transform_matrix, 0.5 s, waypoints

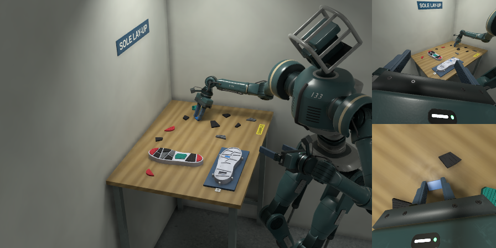R 272 -678 20, 43 2 -90, 3 -100 -1, 34. L 427 207 341, 18 -98 -7, -94 -15 -31, 110. Base. Camera 1263 1256 1179, -37 -79 -49, -89 45 -4
right matrix: 0.901 0.027 0.434 0.272 0.022 -1.000 0.017 -0.678 0.434 -0.006 -0.901 0.020; gripper: 0.034
left matrix: -0.293 -0.940 0.177 0.427 -0.120 -0.147 -0.982 0.207 0.948 -0.309 -0.070 0.341; gripper: 0.110
base: 0.000 0.000 0.000

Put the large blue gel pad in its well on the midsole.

right matrix: 0.900 0.027 0.434 0.273 0.022 -1.000 0.016 -0.678 0.434 -0.005 -0.901 0.040; gripper: 0.031
